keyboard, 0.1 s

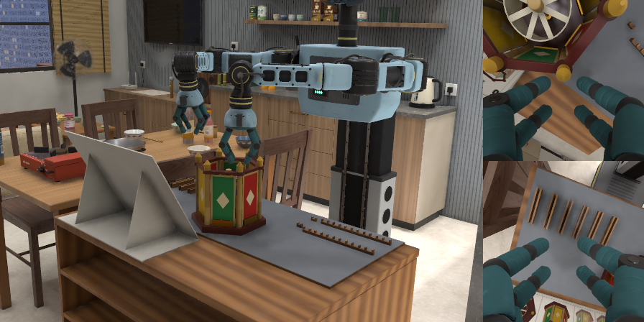R -157 352 1759, 7 99 16, 92 0 -40, 29, tips 18 -23 131, 19 22 131, -19 23 131, -19 -23 131. L 1 357 1395, -1 100 0, 100 1 -6, 26, tips 19 21 131, 19 -21 131, -19 -21 131, -19 21 131. Base. Camera 590, 0 25 97, 100 -2 0

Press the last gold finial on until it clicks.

L> x2 thumb 0 -2 0 index 0 2 0 middle 0 3 0 ring 0 -2 0
